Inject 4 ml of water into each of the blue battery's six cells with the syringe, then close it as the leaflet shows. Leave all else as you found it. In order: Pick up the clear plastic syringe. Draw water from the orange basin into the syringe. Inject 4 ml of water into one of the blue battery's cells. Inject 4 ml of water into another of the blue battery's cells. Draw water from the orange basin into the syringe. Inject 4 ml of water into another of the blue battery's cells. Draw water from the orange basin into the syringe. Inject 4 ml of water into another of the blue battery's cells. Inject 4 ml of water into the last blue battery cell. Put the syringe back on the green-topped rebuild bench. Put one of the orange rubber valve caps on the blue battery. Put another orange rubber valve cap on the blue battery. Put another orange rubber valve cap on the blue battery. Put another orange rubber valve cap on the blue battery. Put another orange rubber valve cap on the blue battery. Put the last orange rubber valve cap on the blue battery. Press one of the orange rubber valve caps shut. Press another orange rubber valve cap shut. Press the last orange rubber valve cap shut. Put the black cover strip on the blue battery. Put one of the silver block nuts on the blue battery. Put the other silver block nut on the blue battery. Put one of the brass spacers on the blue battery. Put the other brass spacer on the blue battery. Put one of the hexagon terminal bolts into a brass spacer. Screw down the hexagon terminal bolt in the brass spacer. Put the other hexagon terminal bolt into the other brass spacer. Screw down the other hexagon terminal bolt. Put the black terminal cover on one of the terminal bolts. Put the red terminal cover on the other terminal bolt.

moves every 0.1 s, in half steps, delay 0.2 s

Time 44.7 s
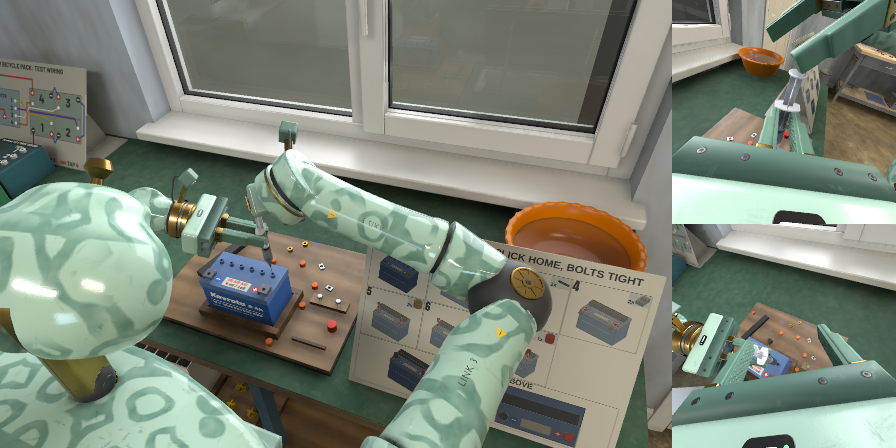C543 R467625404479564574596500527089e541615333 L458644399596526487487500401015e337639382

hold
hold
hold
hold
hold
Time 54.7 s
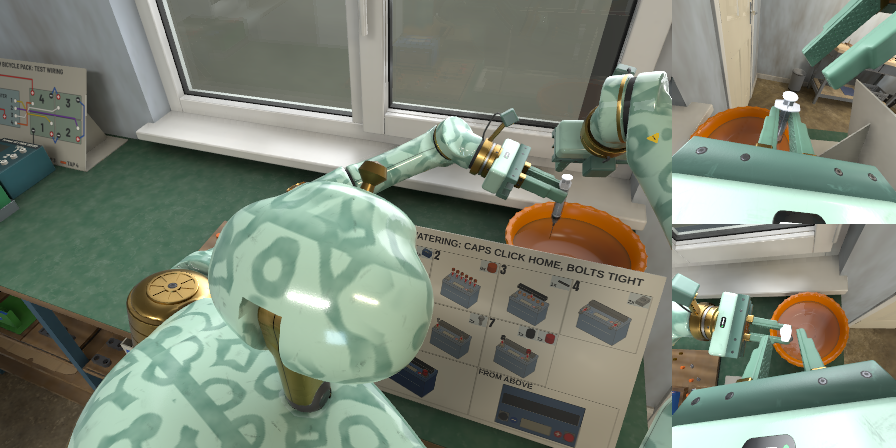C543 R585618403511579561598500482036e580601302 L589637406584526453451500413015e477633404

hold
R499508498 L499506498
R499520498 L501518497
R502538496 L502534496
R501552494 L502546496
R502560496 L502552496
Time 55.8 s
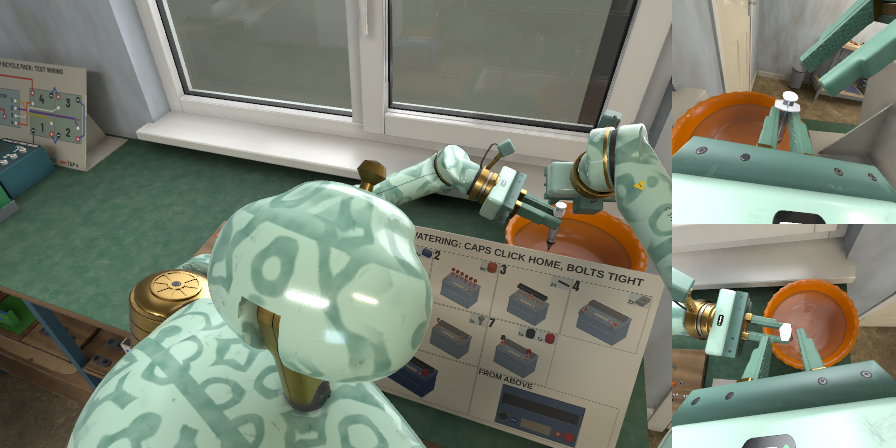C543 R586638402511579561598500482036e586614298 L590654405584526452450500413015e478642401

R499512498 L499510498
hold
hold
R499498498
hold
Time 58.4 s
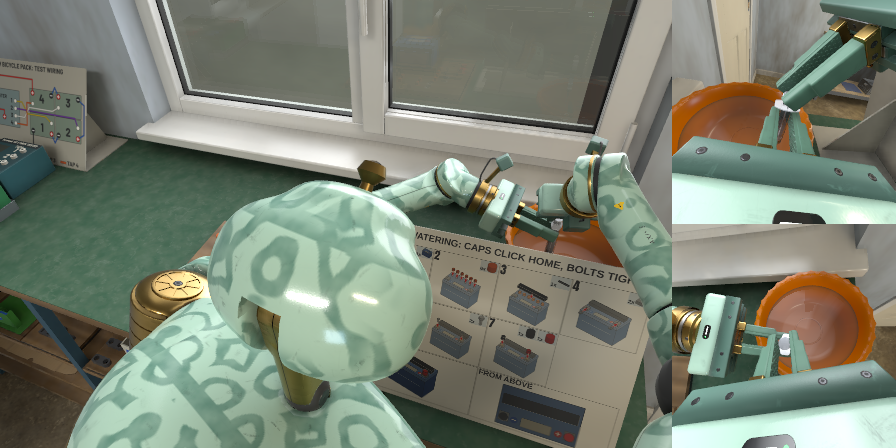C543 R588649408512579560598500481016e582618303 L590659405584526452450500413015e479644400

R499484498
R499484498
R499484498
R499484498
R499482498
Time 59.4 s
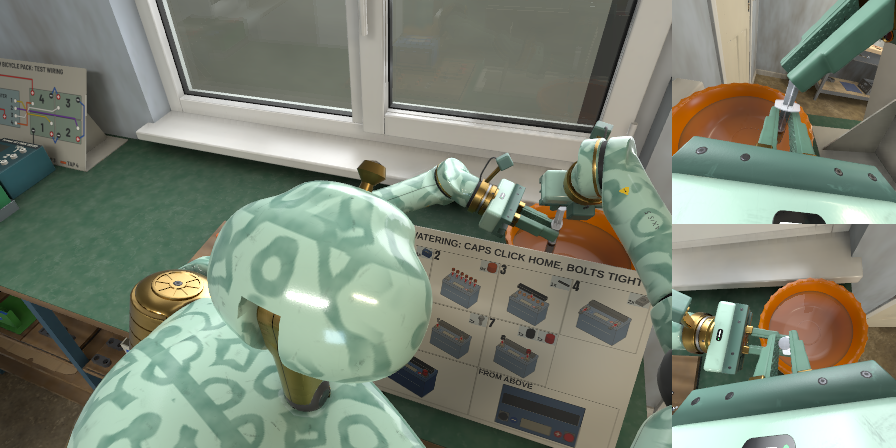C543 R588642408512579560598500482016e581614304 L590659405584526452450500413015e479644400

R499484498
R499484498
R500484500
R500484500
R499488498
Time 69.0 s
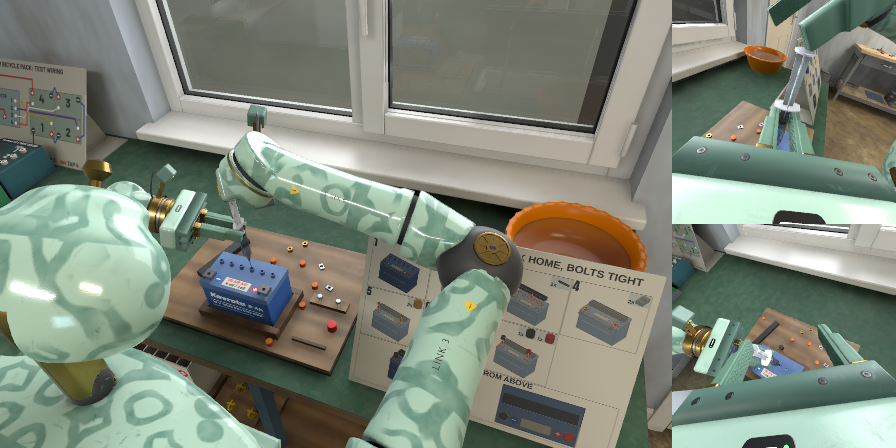C543 R456621408479564574596500527090e532604337 L447644404596526487487500401015e331639377

R500510498500500498500
R500510498
R500512498
R500512500
R500510500
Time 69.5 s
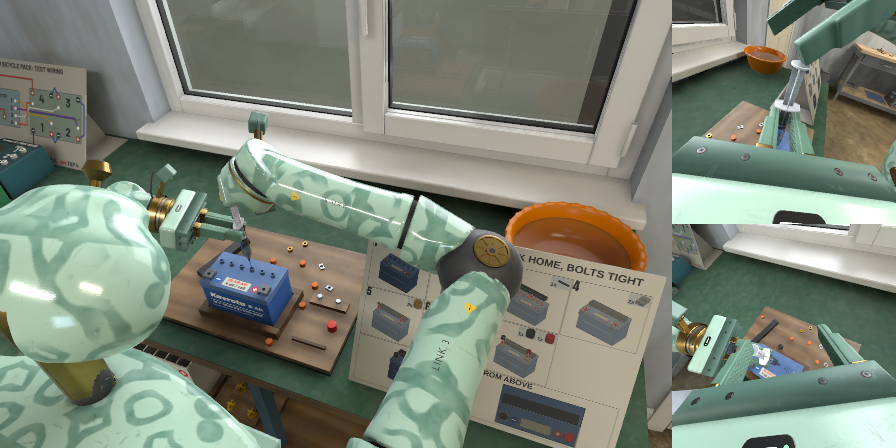C543 R456624408479564574596500527090e532605337 L447644404596526487487500401015e331639377

R500508498
hold
hold
hold
hold
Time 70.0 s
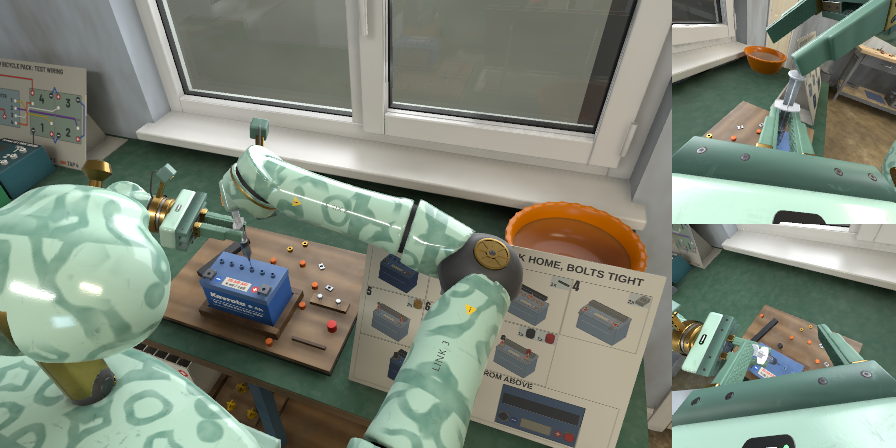C543 R456626408479564574596500527090e532606337 L447644404596526487487500401015e331639377

hold
hold
R500494500 L500494498
R500486500 L500490498
R500478498 L500484498
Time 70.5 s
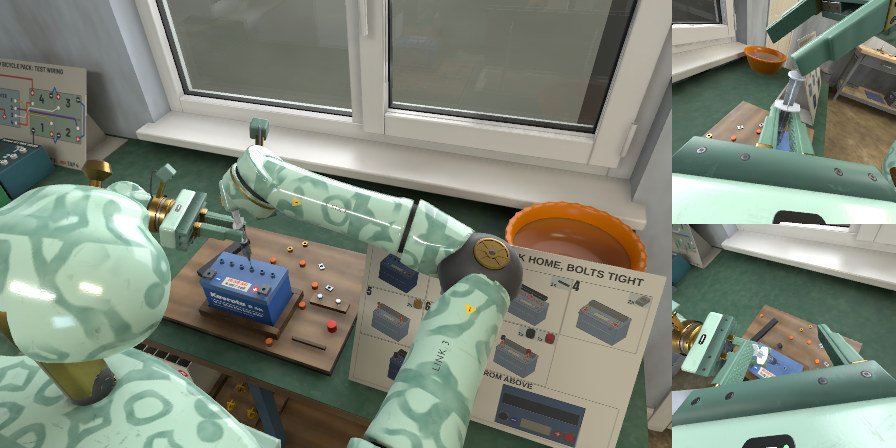C543 R456625408480565574596500527090e532606337 L447643404596526487487500401015e331639377

R498472498 L498480498
R492474500 L494484501
R485482499 L489488505
R477492499 L483494506
R473498500 L479498507
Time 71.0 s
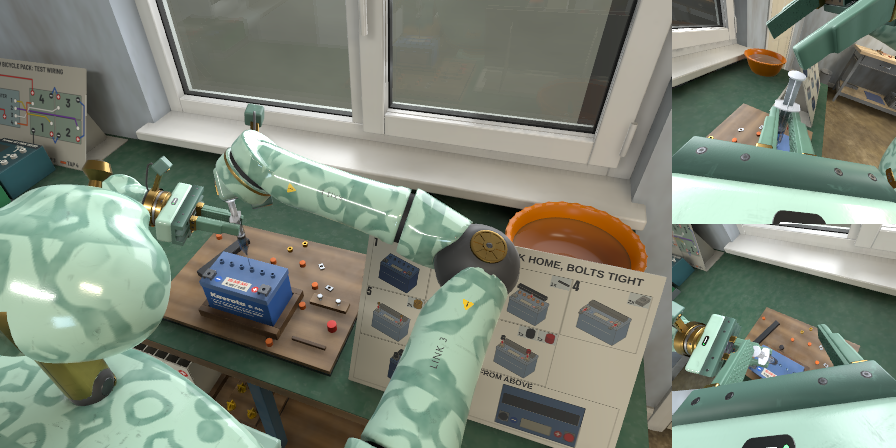C543 R455620408480565574596500527090e530602338 L446640404596526488487500401015e331637377

R478500501 L481498506
R484498499 L487500505498502500500
R492498500
L500500500500500500500
L500498498
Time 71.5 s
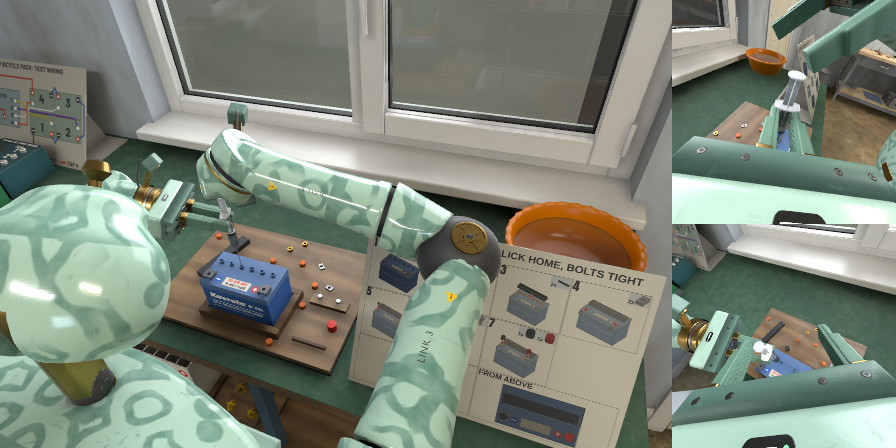C543 R450620408480565574596500527090e526601339 L442640406596526486486499401015e329636376

hold
hold
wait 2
R502500502500502502500 L500502498
R505504505 L500504498
R505506505 L500506498
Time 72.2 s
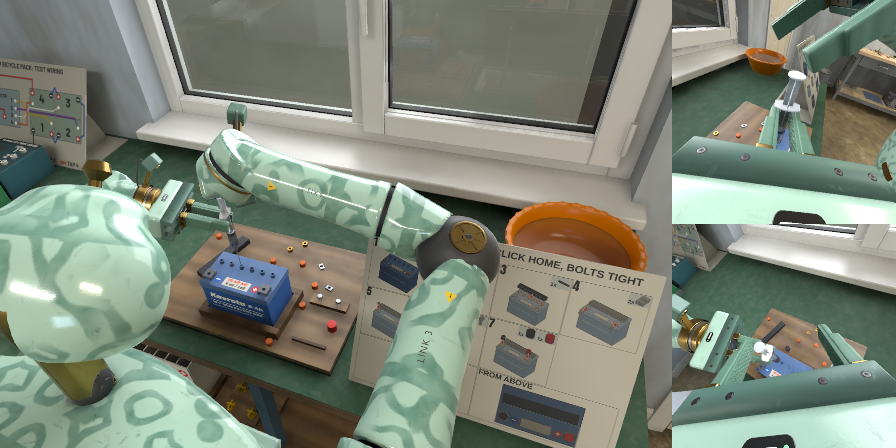C543 R450620409480564574596500526090e526602340 L442640406596526487487500401015e328636375

R503508503 L500506500
R502510502 L500506500
R502510502 L500508498
R502510502 L500508498
R502510500 L500506498
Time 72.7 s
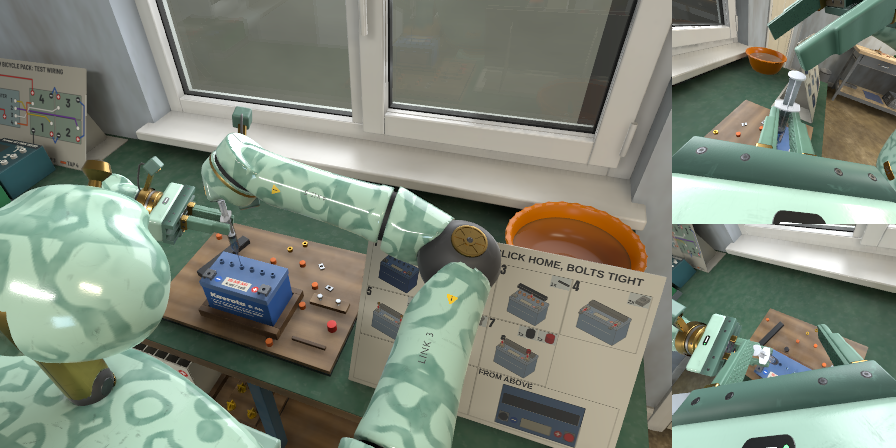C543 R451622410480564574597501526090e526604340 L442642406596526487487500401015e328637375

R502508500 L500506500
R502508500 L502506500
R500510500
R500510500 L500500498
R500508498
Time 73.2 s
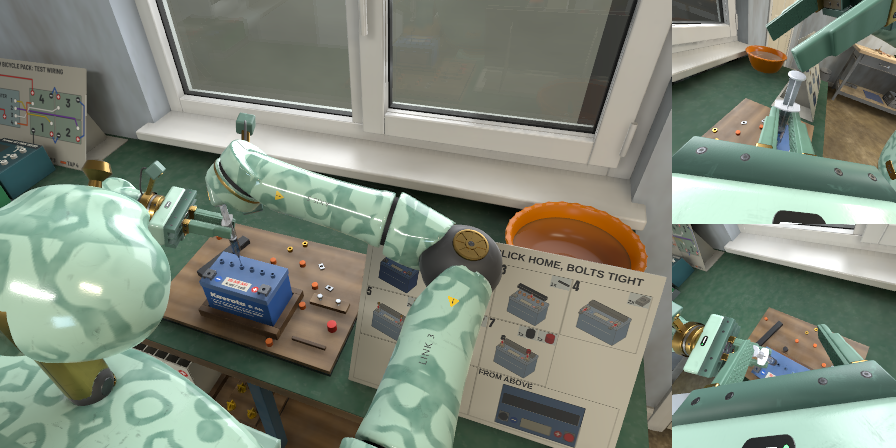C543 R451625411480564574597500526090e527605340 L442644406596526487487500401015e329638375

R500508498
R500510498
R500510500
R500510500
R500510498
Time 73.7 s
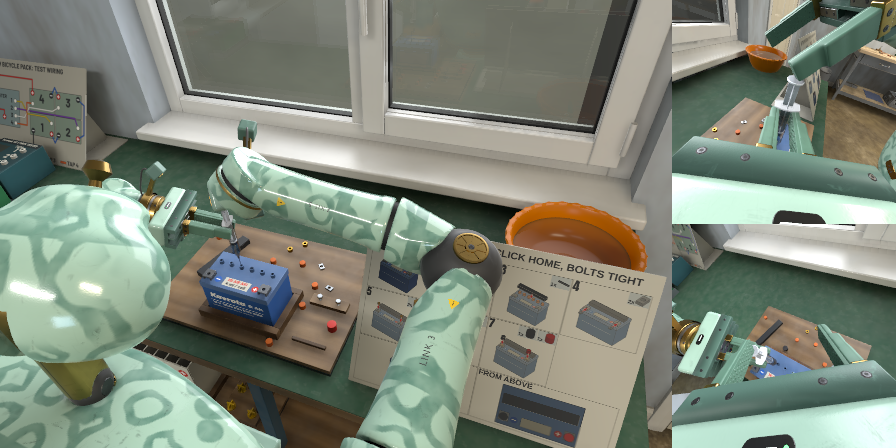C543 R451628410479564574597501526090e527607340 L442644406596526487487500401015e328638375

R500510498
R500510498
R500510498
R500510500
R500510500
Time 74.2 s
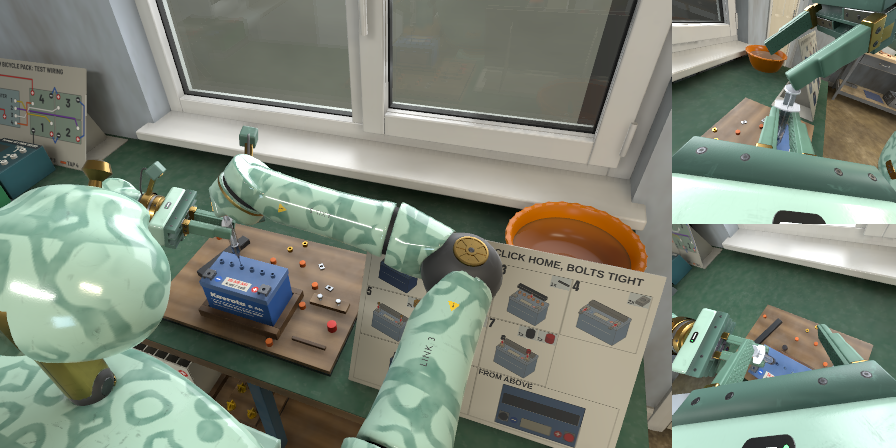C543 R451630410479564574597501526090e528609340 L442644406596526487487500401015e328638375

R500510498
R500508498
hold
R500504500
R500498498 L500498498500500500500
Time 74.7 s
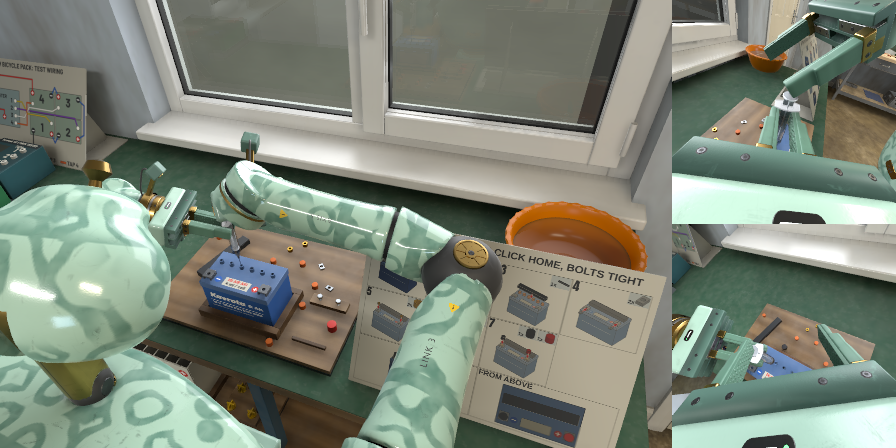C543 R451632411479564574597501526090e528610340 L442644406596526487487500401015e328638375

hold
hold
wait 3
R500492500 L500494500
R500482500 L500486500
R500466498 L500474498
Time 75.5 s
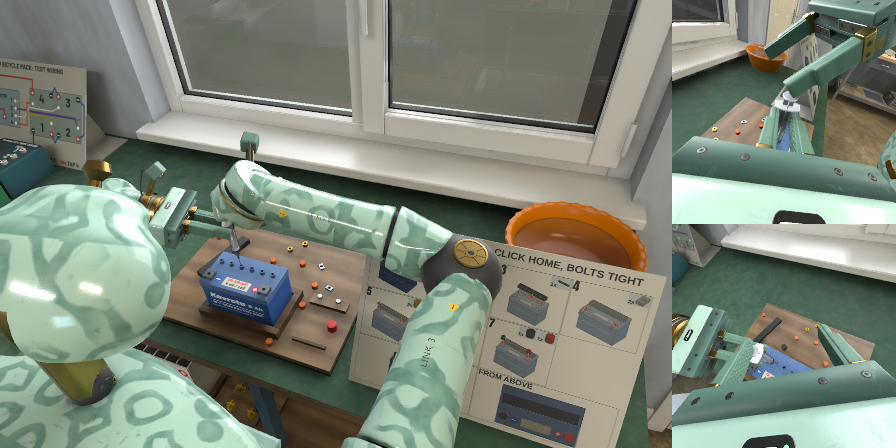C543 R451632410480564574597501526090e528609340 L442644406596526487487500401015e328638375

R502454500500500500497 L502466498
R509448504 L511462504
R519450510498500498491 L524464515
R535464521495502497500 L543476529
R550478530493502497489 L562488540
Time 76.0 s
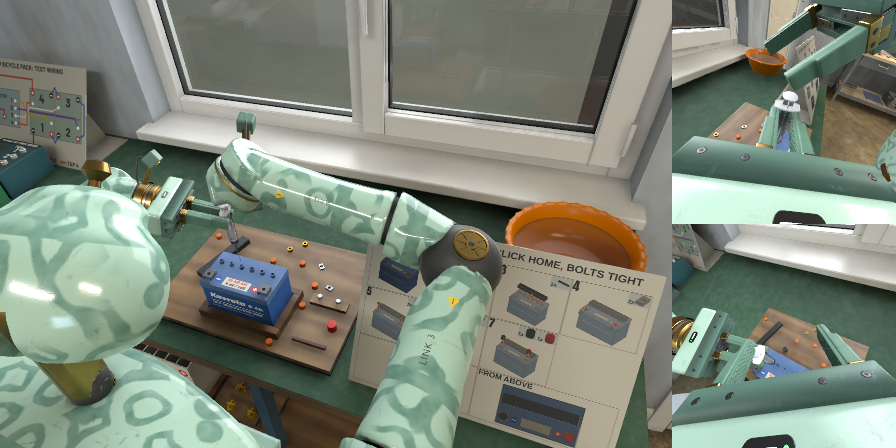C543 R452622411480565574596500526079e527603339 L444636407596526487486500401015e332636378

R564490539491504498500 L579496550
R573498543489504498489 L590502558
R575502545489504498500 L595506561
R575502545491504496489 L596506563
R575500545491504496500 L593506562502498498500
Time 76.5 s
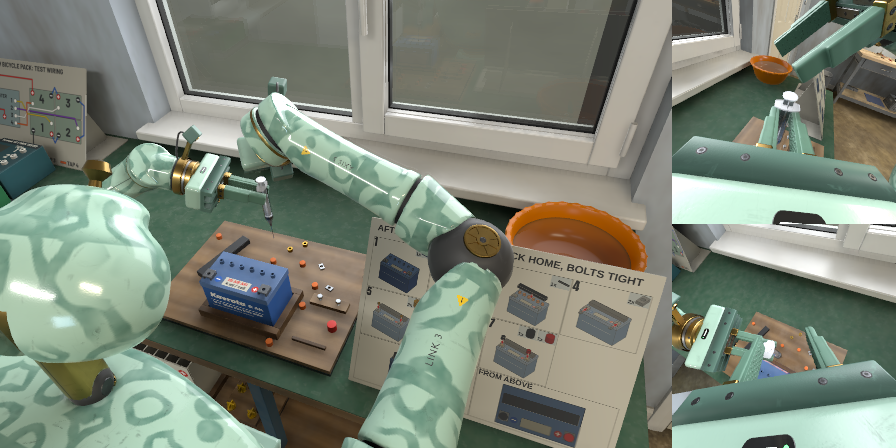C543 R470618423483572568597501523058e530601337 L466635422595526486485499401015e355639391

R573498543491502498492 L593506560
R566500539491502498500 L584504555
R556500533493504497497 L572504548
R538498523495504497500 L550504534
R523498513 L531502520
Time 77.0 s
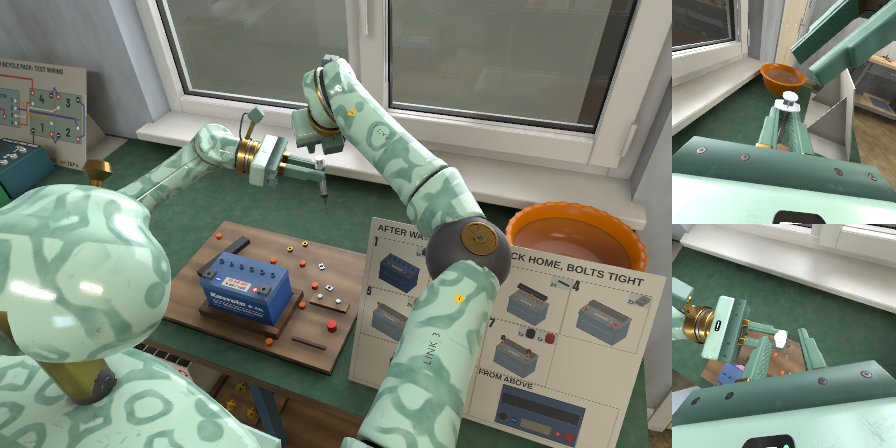C543 R489618434487578561598500521036e527600339 L490636437596526486485500401015e385636397

R511498506500500498500 L512500510
hold
hold
L500498498
hold
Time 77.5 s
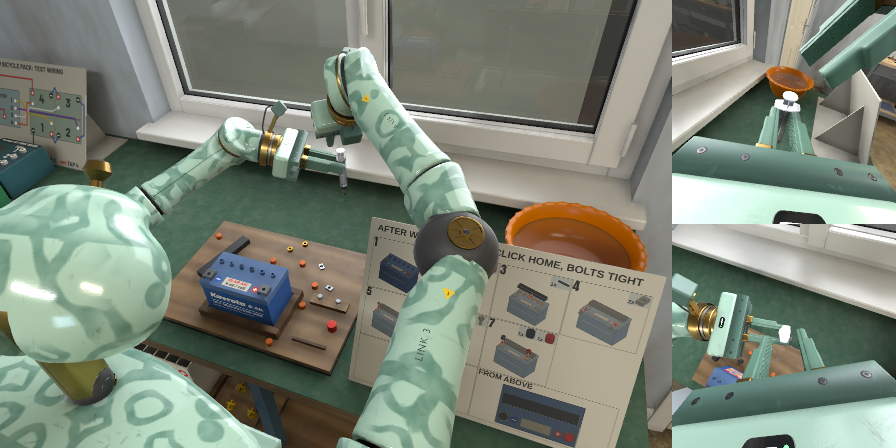C543 R492618436488579560598499521036e525599339 L494637440596526487486500401015e391634397

B501499497
B503496492
B506493487
B508490482
B510488478
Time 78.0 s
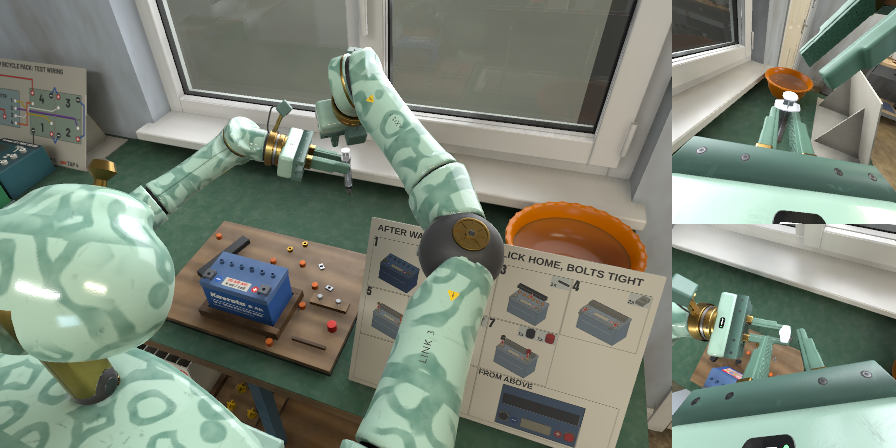C543 R498618435489579561598499518036e529599338 L500637439595525485484500401015e396634398

B512486474
R499498498 B514483470
B515482467
B515481464
B516480463
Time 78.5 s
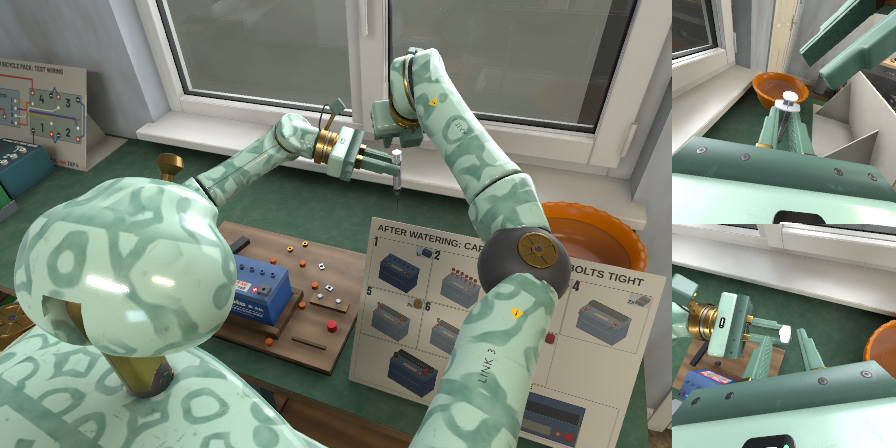C543 R525618429496579561600499508036e545599329 L528637433593526475474500403015e420634403

L499498498 B516480463
B516480463
B515480465
B514481467
B514483469
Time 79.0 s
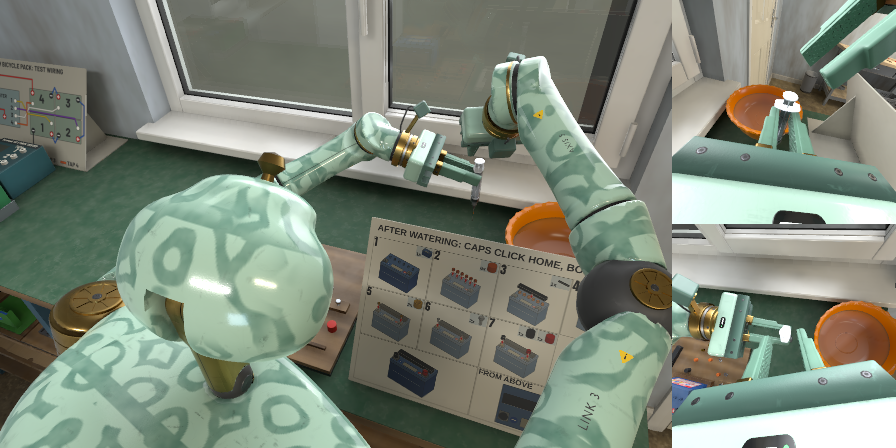C543 R560618417504579561600499494036e566599314 L563637420589526462461500408015e452634405

B512486473
B510488477
B508490482
B506493487
B504496492
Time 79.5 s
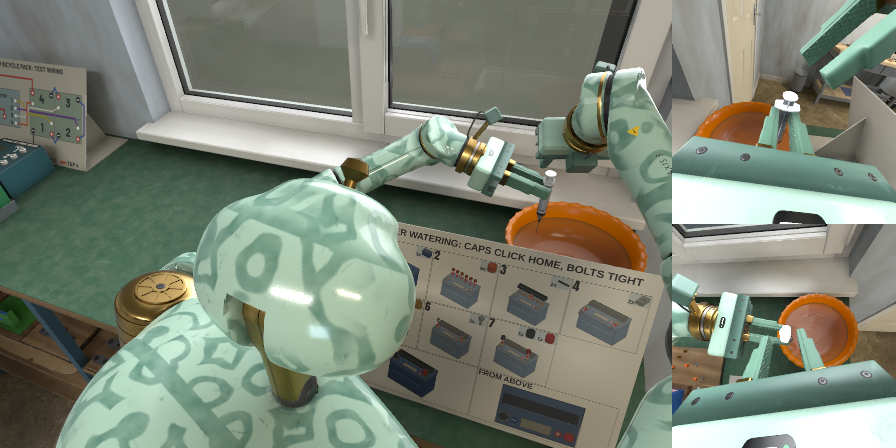C543 R583618405510579561599500484036e579599303 L586637408585526453452500412015e474634404

hold
hold
hold
hold
R499508498 L499508498
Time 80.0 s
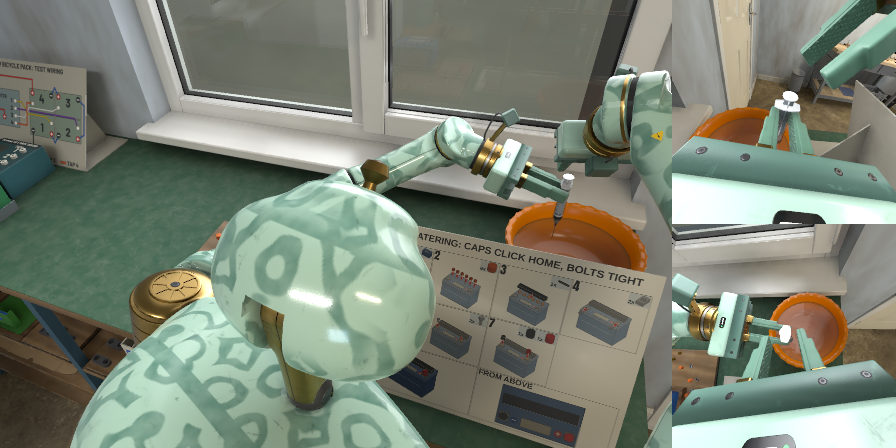C543 R586618403511579561599499483036e581599301 L590637406584526452451500413015e478634404

R498520497 L499518498
R499538496 L501532497
R502552496 L501544494
R501560494 L502554496
R498562494500502500500 L501554497
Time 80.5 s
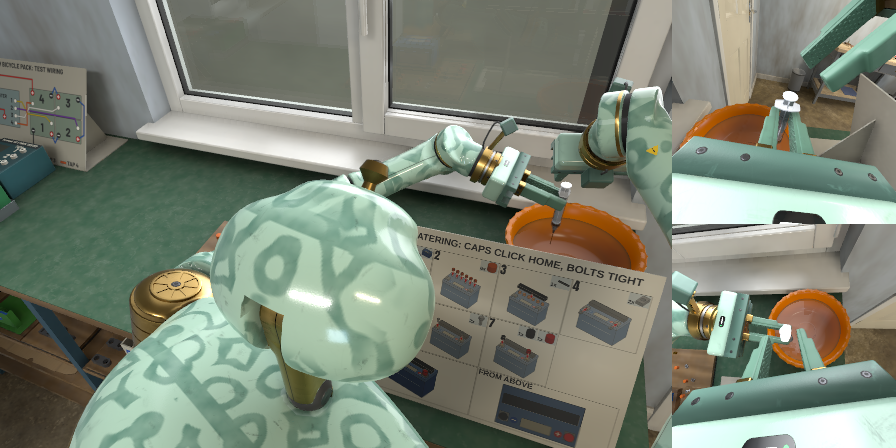C543 R587628403511579561598499483036e584604300 L590645405584525452451500413015e477638403

R499560496 L499554496
R499556496 L499550496501500502500
R499542496 L501536497
R499526496 L501524497
R498512497501500502500 L499510498
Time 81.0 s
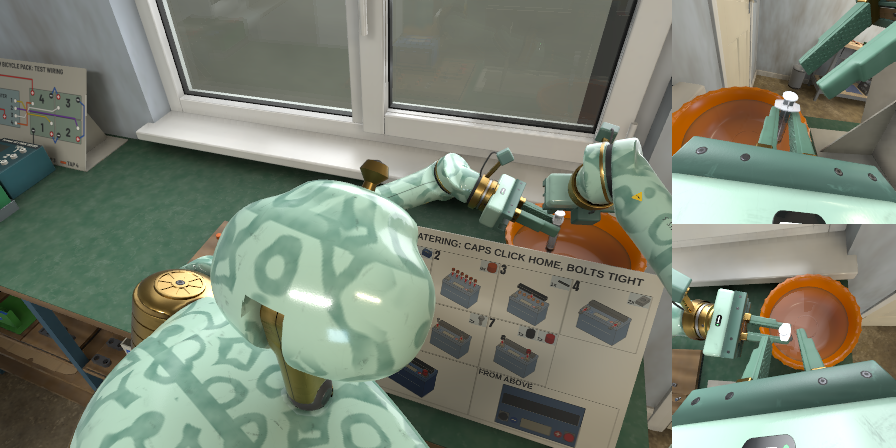C543 R587642402512579561598499482036e587613297 L590658405584526452451500413015e478644401

hold
hold
hold
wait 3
R501502509
R503508519
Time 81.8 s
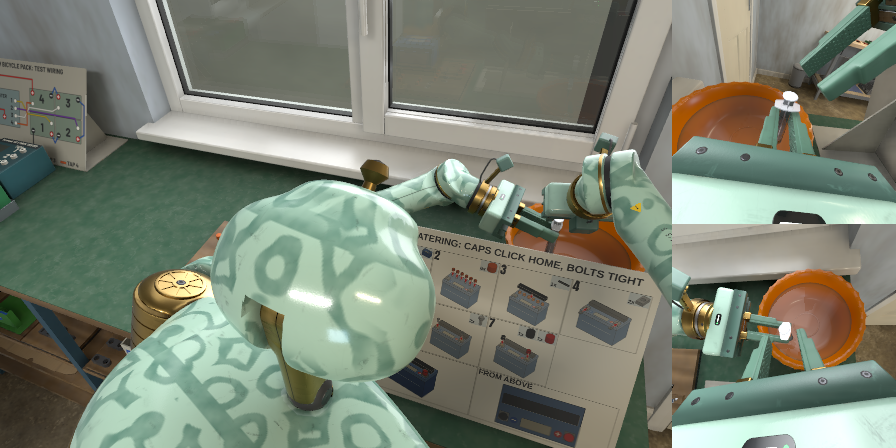C543 R587644402511579561598500482036e588614297 L590659405584526452451500413015e478645400

R503516527497500499500
R503520527
R502518518
R502514506
R500508500
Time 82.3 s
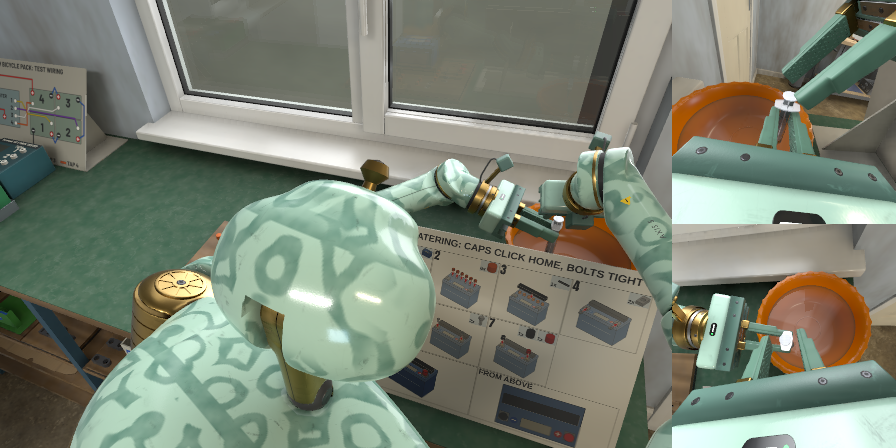C543 R588647408511579560598500482036e583616303 L590659405584526452451500413015e478645400

hold
hold
R499498498502500499464
hold
R499498498500500500500
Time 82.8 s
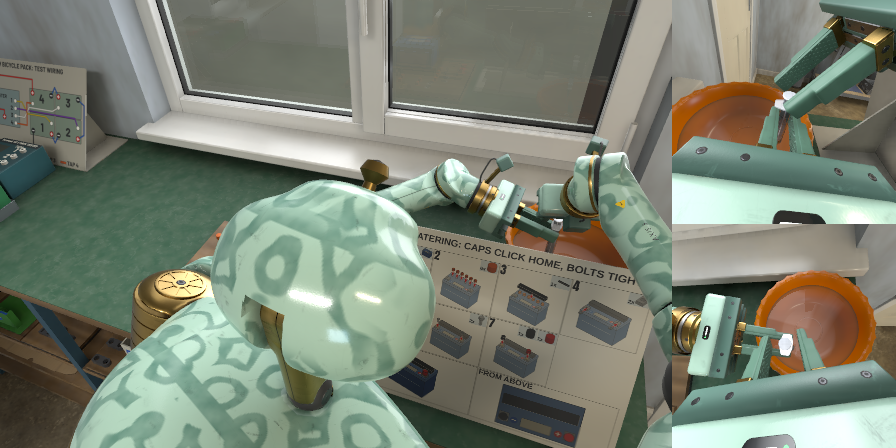C543 R588649408511579560598500482036e583617303 L590659405584526452451500413015e478645400

hold
hold
R497494499
R497492499
R497488499
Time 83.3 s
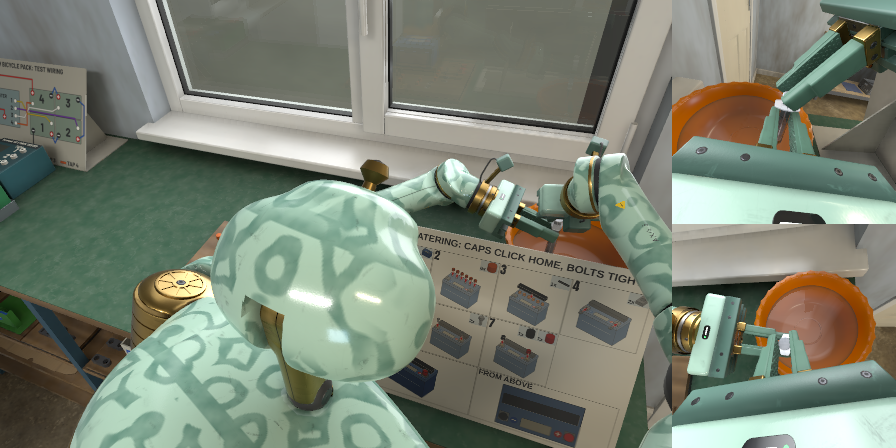C543 R588649408512579560598500482016e583617303 L590659405584526452451500413015e478645400

R499486498
R499484498
R499484498
R499484498
R499484498
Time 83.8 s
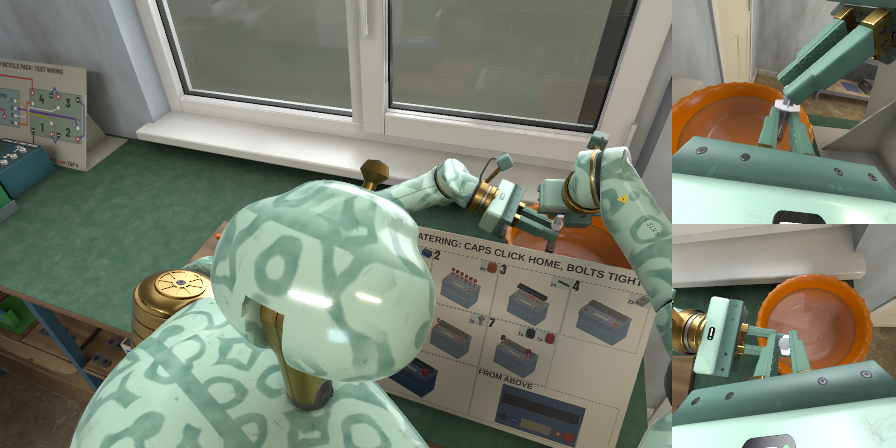C543 R588646408512579560598499482016e582615303 L590659405584526452451500413015e478645400

R499484498
R499484498
R499484498
R499484498
R499484498
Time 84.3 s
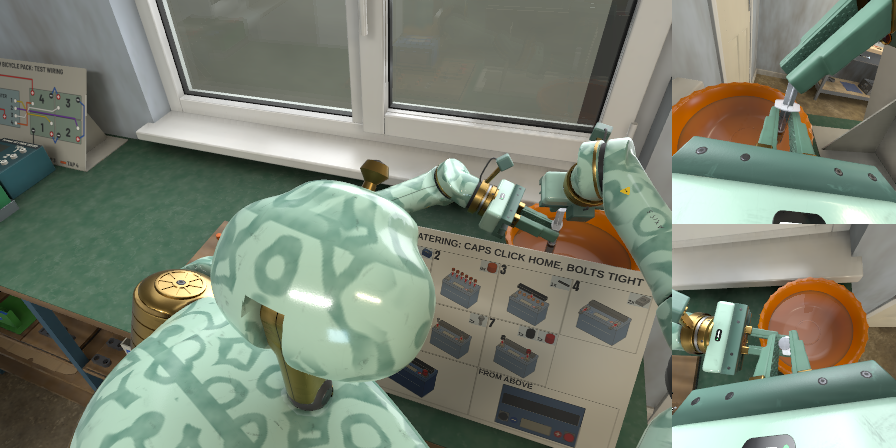C543 R588643408512579560598499482016e582613303 L590659405584526452451500413015e478645400

R499484498
R499484498
R499484498
R500484500
R500486500
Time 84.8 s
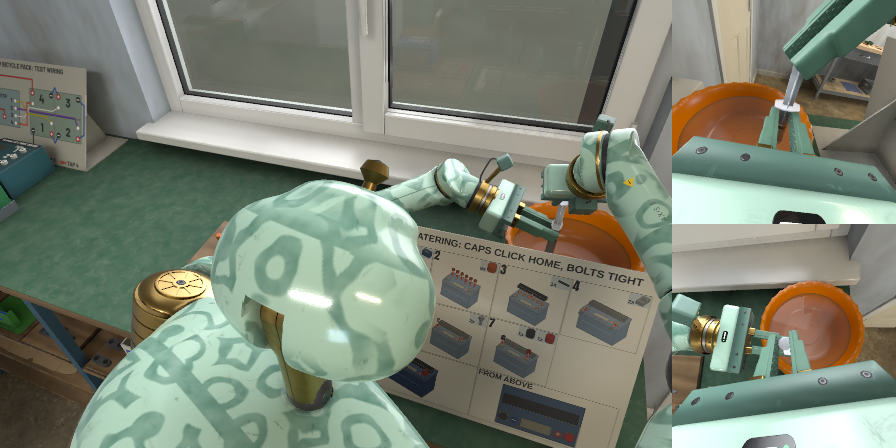C543 R588639408512579560598499482016e582611304 L590659405584526452451500413015e478645400

R499488498
R499490498
hold
hold
hold
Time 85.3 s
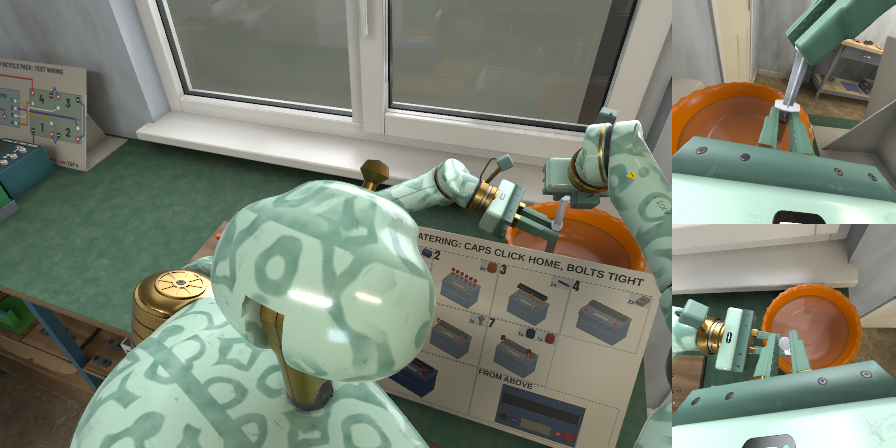C543 R588637408511579560598500482016e581609304 L590659405584526452451500413015e478645400

R500498500500500500520
hold
hold
hold
R499498498 L499496498
